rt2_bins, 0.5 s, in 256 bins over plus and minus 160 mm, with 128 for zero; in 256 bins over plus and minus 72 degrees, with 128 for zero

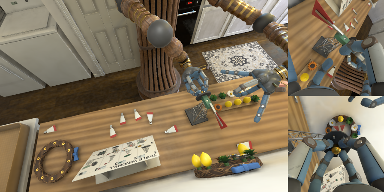R 667 84 1037, 100 6 -1, 5 -78 62, 28, tips 0 -23 179, 23 -1 179, 1 24 179, -24 1 178. L 760 202 1112, 4 -76 -64, 5 -64 77, 30, tips 0 24 163, 146 0 158, 0 -25 163, -146 0 157. Base. Camera 989 -268 1754, -47 2 -88, 20 98 -9

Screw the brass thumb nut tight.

0 128 128 128 117 127 129 212 128 128 129 129 128 129 128 129 129 128 128 128 128 128 128 128 128 128 216 128 128 128 128 128 128 128 128 128 128 128 128 128 128 128
